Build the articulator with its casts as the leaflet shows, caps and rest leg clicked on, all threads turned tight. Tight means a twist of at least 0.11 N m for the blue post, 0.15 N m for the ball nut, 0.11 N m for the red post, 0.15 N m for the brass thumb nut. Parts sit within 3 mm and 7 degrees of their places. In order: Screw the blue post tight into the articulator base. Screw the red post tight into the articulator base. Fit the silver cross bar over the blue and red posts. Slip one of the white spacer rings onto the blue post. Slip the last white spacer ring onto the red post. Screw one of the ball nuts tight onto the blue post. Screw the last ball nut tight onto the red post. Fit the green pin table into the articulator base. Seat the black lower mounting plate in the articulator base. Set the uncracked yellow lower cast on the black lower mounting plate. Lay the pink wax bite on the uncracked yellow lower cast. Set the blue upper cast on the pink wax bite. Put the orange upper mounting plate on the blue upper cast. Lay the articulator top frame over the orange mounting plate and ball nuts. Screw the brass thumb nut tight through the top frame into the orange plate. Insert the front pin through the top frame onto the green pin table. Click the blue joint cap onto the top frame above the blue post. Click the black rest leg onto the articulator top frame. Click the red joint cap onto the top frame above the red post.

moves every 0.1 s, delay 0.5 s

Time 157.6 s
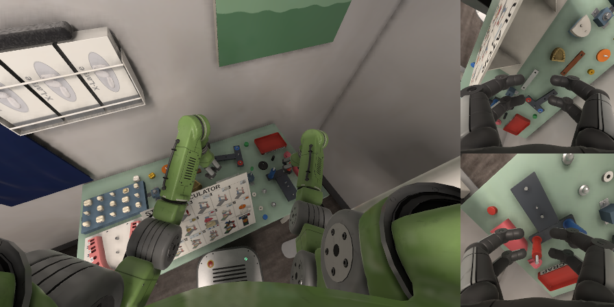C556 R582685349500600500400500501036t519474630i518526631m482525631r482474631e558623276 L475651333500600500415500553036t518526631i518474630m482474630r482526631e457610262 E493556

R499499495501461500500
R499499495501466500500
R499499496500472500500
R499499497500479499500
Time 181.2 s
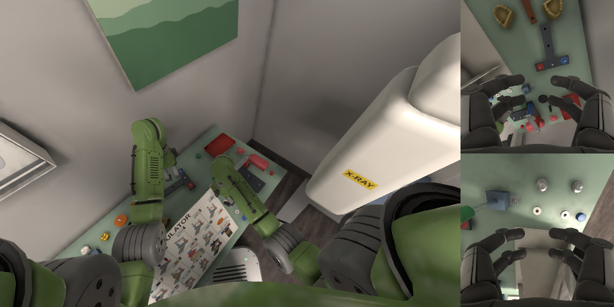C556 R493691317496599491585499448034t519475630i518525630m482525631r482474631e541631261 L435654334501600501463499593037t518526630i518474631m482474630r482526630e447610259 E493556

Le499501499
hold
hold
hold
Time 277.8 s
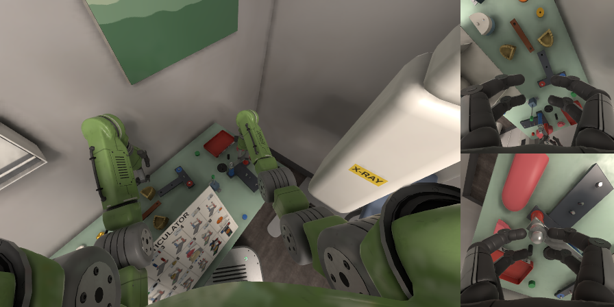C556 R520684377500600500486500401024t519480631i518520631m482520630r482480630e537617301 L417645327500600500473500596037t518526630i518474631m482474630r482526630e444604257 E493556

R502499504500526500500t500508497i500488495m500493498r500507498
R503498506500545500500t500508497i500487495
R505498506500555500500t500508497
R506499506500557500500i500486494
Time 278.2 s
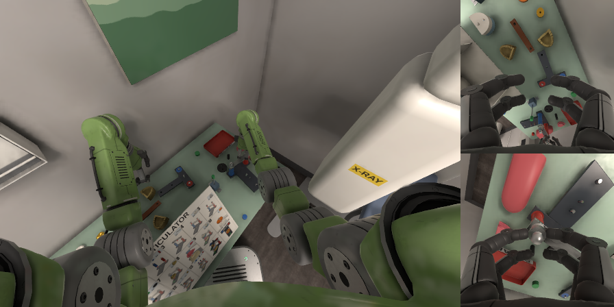C556 R520684377500600500480500402020t519482630i518518630m482512627r482488627e537617302 L417644327500600501473500596037t518526630i518474631m482474630r482526630e444604257 E493556

R507499504500557500500
R508499503500558500500
R509500500500558500500
R509499499500558500500
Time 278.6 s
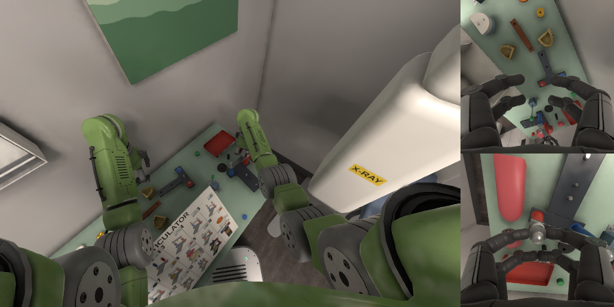C556 R522684379500600500432500427019t519483630i518518630m482507625r482493625e538614304 L417644327500600501473500596037t518526630i518474631m482474630r482526630e444604257 E493556

R509499497500558500500
R508499495500557500500
R507499494500557500500
R506500493500558500500
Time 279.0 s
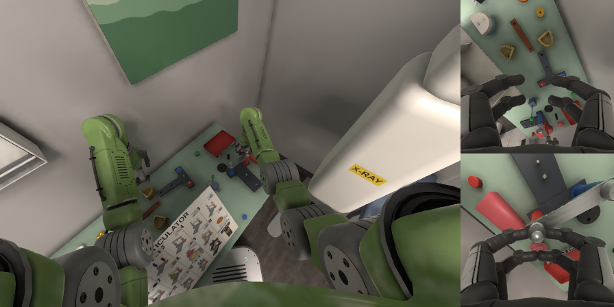C556 R525684381500600500400500501018t519483630i518518630m482507625r482493625e539611305 L417644327500600501473500596037t518526630i518474631m482474630r482526630e444604257 E493556

R504500492500558500500
R502499491500558500500
R501500491500558500500
R499500491500558500500
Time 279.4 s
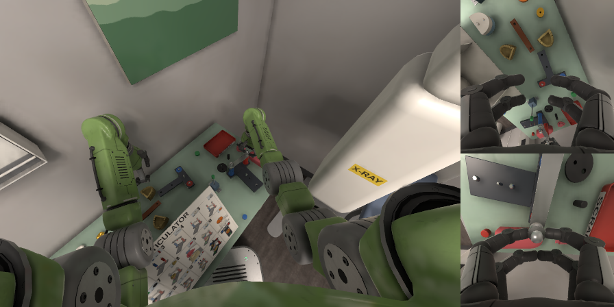C556 R528684379500600500433500575018t519483631i518517630m482507625r482493625e540610304 L417644327500600500473500596037t518526630i518474631m482474630r482526630e444604257 E493556

R497499491500558500500
R495499492500558500500
R494500494500557500500
R493500495500558500500
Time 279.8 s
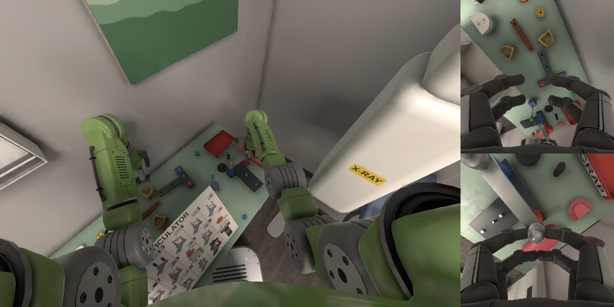C556 R529685376500600500511500599018t519482631i518516630m482507625r482493625e541608301 L417644327500600501473500596037t518526630i518474631m482474630r482526630e444604257 E493556

R492499496499558500500
R491500498499558500500
R491500501500558500500
R492499502500554500500
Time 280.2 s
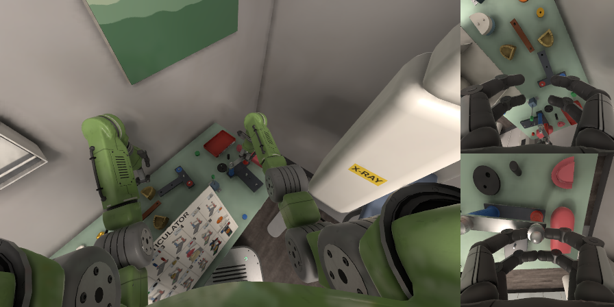C556 R527685373500600501581500559018t519482631i518516630m482507625r482493625e541606298 L417644327500600500473500596037t518526630i518474631m482474630r482526630e444604257 E493556

R495499501500534500500
R499500500500513500500
hold
hold
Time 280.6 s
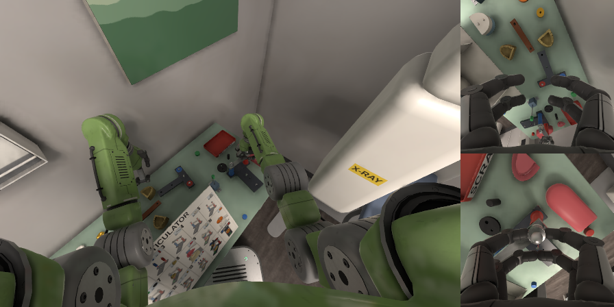C556 R524685372500600500598500479018t519483630i518516630m482507625r482493625e539602299 L417644327500600501473500596037t518526630i518474631m482474630r482526630e444604257 E493556

R501499499500498500500t500507497i500491496m500499500r500501500
R501499499500496500500t500502499i500497499
R501500499500495500500t500499500i500501500m500501500r500499500
R502500499500492500500
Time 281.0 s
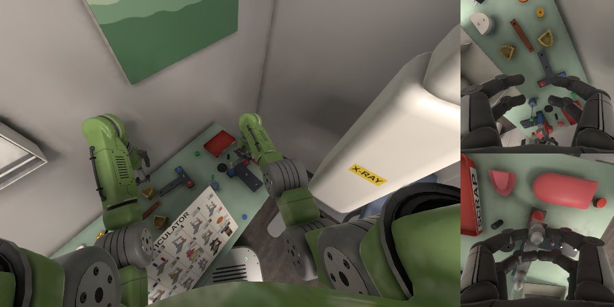C556 R523685372500600500587500451018t519483630i518517630m482507625r482493625e538601300 L417645327500600500473500596037t518526630i518474631m482474630r482526630e444604257 E493556

R505500498500474500500t500498500i500501500m500502500r500498500
R507500497500455500500t500497500i500502500m500503500r500497500
R508500498500445500500t500494499i500505499m500508501r500492501
R509499499500443500500t500495500i500507499m500511503r500489503
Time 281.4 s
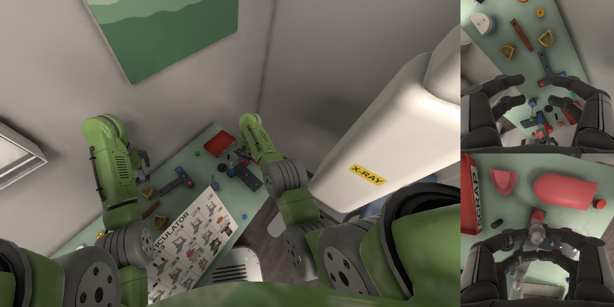C556 R523685372500600500589500454020t519482631i518518631m482507626r482493626e539601299 L417644327500600501473500596037t518526630i518474631m482474630r482526630e444604257 E493556

R509499501500442500500t500498500i500504500m500511504r500490504
R508499503500442500500i500500501r500493503
R507499505500443500500t500501500i500498500m500504502r500496502
R506500507500443500500i500498500m500502501r500497501
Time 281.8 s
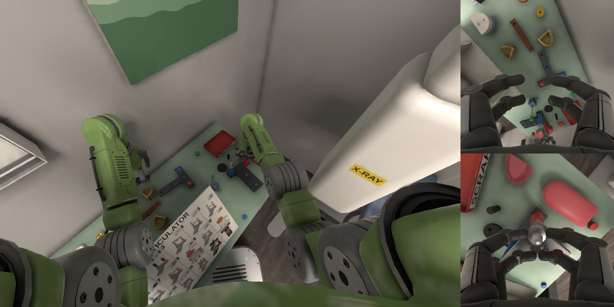C556 R525685372500600500600500507026t519478630i518521631m482511626r482489626e540603298 L417645327500600500473500596037t518526630i518474631m482474630r482526630e444604257 E493556

R504499508500442500500t500501500
R502499507500442500500
R500499507501443500500m500501500
R499499507501443500500
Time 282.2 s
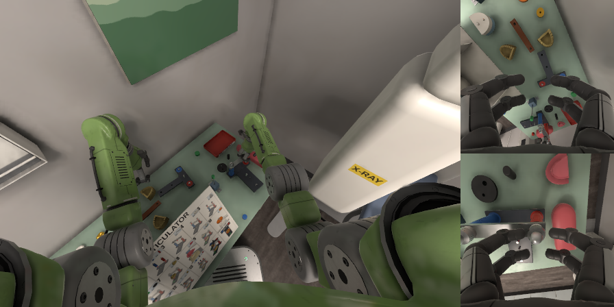C556 R528685373500600500562500578031t519476630i518524631m482521630r482479630e541605299 L417644327500600501473500596037t518526630i518474631m482474630r482526630e444604257 E493556

R497499507500443500500
R495499506500443500500
R493499505500443500500
R493499503500442500500
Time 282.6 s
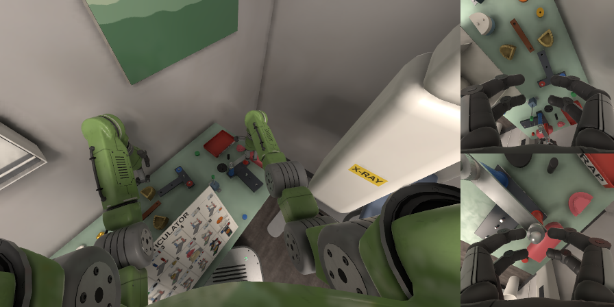C556 R529685377500600500484500599029t519477630i518523631m482522630r482478630e541607302 L417645327500600500473500596037t518526630i518474631m482474630r482526630e444604257 E493556

R492499502500442500500
R492500500500443500500
R492499498500443500500
R492499495500443500500
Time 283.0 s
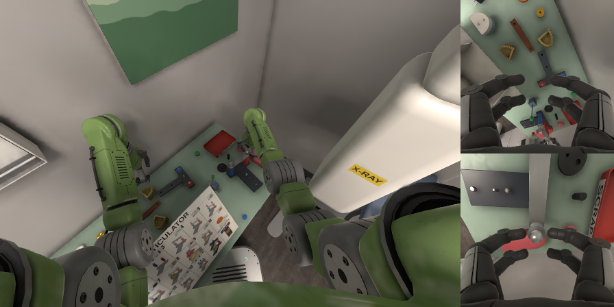C556 R527685380500600500416500555029t519477630i518523631m482523630r482477630e540608305 L417644327500600501473500596037t518526630i518474631m482474630r482526630e444604257 E493556

R493499494500443500500
R494500493500443500500
R495500492500442501500
R496499492500446501500
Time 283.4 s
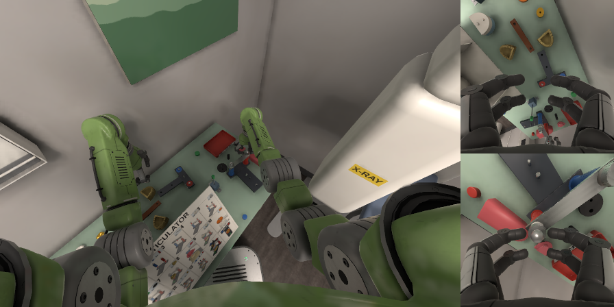C556 R524685381500600500403500475029t519477630i518523631m482523630r482477630e538609306 L417644326500600501473500596037t518526630i518474631m482474630r482526630e444604257 E493556

R499499494500466500500
R500499497500487500500
hold
hold
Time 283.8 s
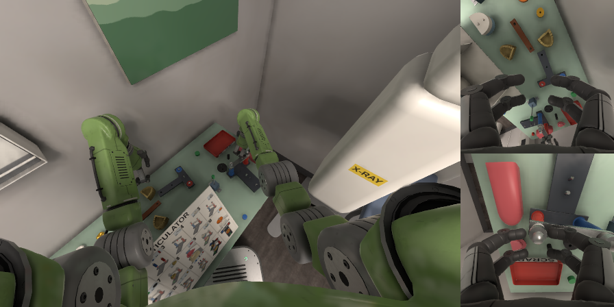C556 R521685378500600500453500412029t519477630i518523631m482523630r482477630e537612303 L417644327500600500473500596037t518526630i518474631m482474630r482526630e444604257 E493556

R501499499500502500500t500503500i500497500m500497500r500502500
R500499498500504500500t500508500i500492500m500492500r500508500
R500500498500505500500t500501500i500499500m500499500r500501500
R500500499500504500500t500502499i500496498m500496498r500504498
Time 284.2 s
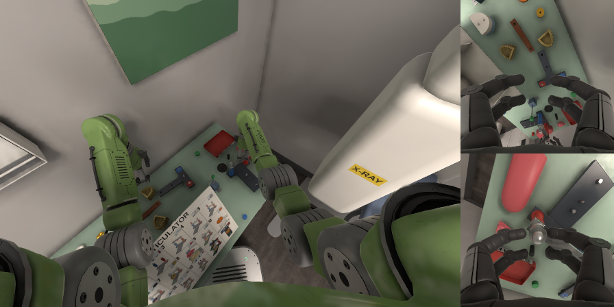C556 R520685377500600500482500402029t519477630i518523631m482523630r482477630e537614302 L417644327500600501473500596037t518526630i518474631m482474630r482526630e444604257 E493556

R501499500500504500500t500504497i500492495m500493496r500507496
R501499501501508500500t500508496i500488494m500489494r500512494
R502499503501526500500m500491496r500509496
R504498505500545500500t500508497i500488495m500493498r500507498
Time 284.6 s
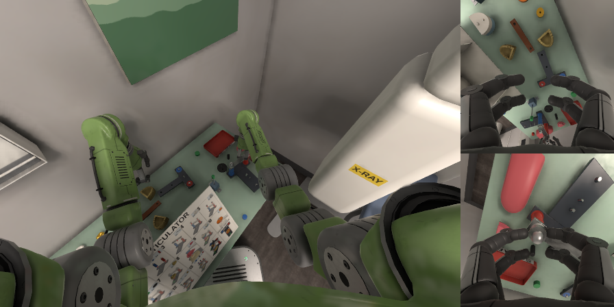C556 R520685377500600500478500402021t519482631i518519631m482518630r482482630e537614302 L417645327500600500473500596037t518526630i518474631m482474630r482526630e444604257 E493556

R506498506500555500500i500488495
R507499505500557500500t500509497i500487495m500497500
R508499503500557500500r500502500
R509499501500558500500
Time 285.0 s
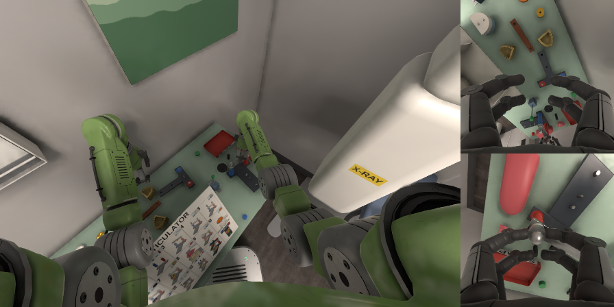C556 R520685378500600500461500408018t519483629i518517629m482510625r482491625e537613302 L417644327500600500473500596037t518526630i518474631m482474630r482526630e444604257 E493556

R509499500500558500500
R509500498500558500500
R509500496500557500500
R508500494500557500500
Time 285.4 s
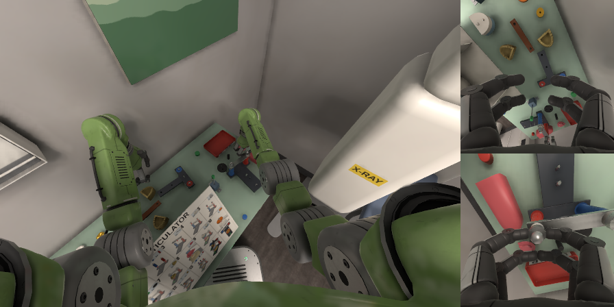C556 R523685380500600500406500465018t519483630i518517630m482507626r482493626e538609305 L417645326500600500473500596037t518526630i518474631m482474630r482526630e444604257 E493556

R506500493500558500500
R505500492500558500500
R504500491500558500500e502499494
R502500491500558500500e502506492
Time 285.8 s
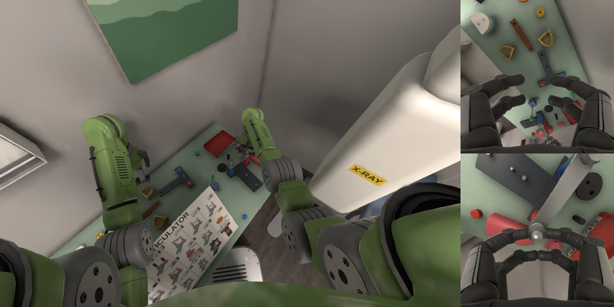C556 R527685380500600500411500546018t519484631i518517630m482507626r482493626e540607305 L417644327500600501473500596037t518526630i518474631m482474630r482526630e444604257 E493556

R500500491500558500500e501506492
R498499491500557500500
R497500491500557500500
R495500492500558500500
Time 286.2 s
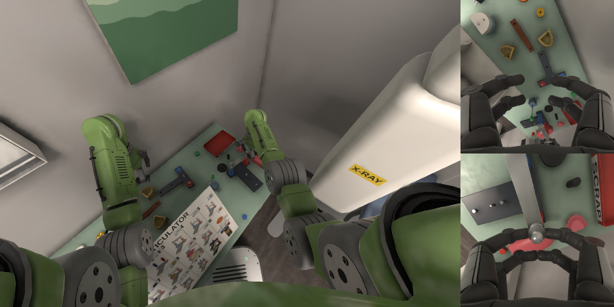C556 R529685377500600500474500597017t519483631i518517630m482507626r482493626e541606302 L417645327500600500473500596037t518526630i518474631m482474630r482526630e443604257 E493556

R494500494500558500500
R493500495500558500500
R492500497500558500500
R492500499500558500500
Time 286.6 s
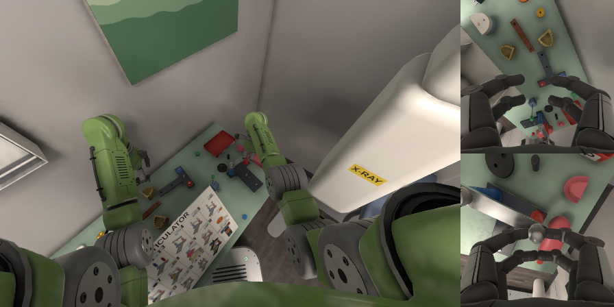C556 R528685374500600500554500584017t519483631i518517630m482507626r482493626e541607299 L417645327500600500473500596037t518526630i518474631m482474630r482526630e444604257 E493556

R492499500500558500500
R493499501500554500500
R496500501500534500500
R499500500500513500500
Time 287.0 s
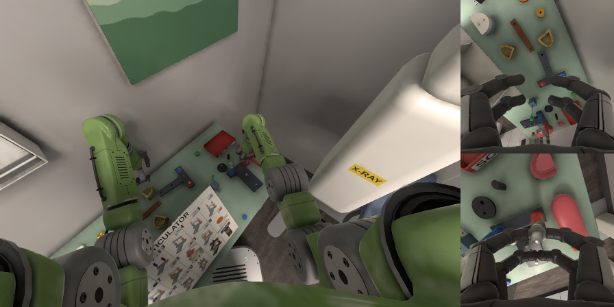C556 R525685372500600500599500516017t519483631i518517630m482507626r482493626e540603298 L417645327500600501473500596037t518526630i518474631m482474630r482526630e444604257 E493556

hold
Re501526497
hold
hold
